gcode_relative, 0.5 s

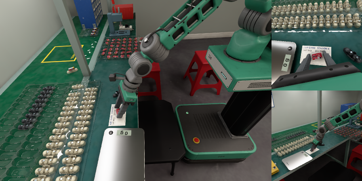R 681 213 18, 42 12 -90, 28 -96 0, 49. Camera 574 621 546, 3 -72 -70, -100 1 -5

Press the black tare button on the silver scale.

G91 G1 X-0.9 Y0.4 Z15.9 A0.0 B0.0 C0.0 S52.5
